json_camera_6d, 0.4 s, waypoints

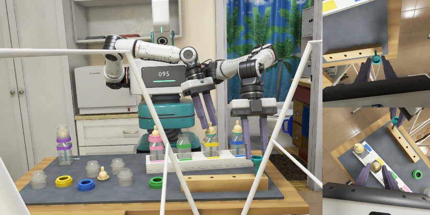R 174 59 1087, 28 96 -8, -74 16 -66, 41. L 281 140 891, 3 99 -16, 100 -4 -5, 36. Base. Camera 1285, -5 -98 -18
{"right": {"position": [0.174, 0.059, 1.087], "rotation": [0.616, -0.239, -0.750, -0.737, 0.160, -0.656], "gripper": 0.041}, "left": {"position": [0.281, 0.140, 0.891], "rotation": [0.056, 0.159, 0.986, 0.998, -0.041, -0.050], "gripper": 0.036}, "base": [0.000, 0.000, 0.000]}

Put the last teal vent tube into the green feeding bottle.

{"right": {"position": [0.132, 0.024, 1.071], "rotation": [0.592, -0.195, -0.782, -0.770, 0.151, -0.620], "gripper": 0.045}, "left": {"position": [0.274, 0.091, 0.887], "rotation": [0.056, 0.160, 0.986, 0.998, -0.041, -0.050], "gripper": 0.034}, "base": [0.000, 0.000, 0.000]}
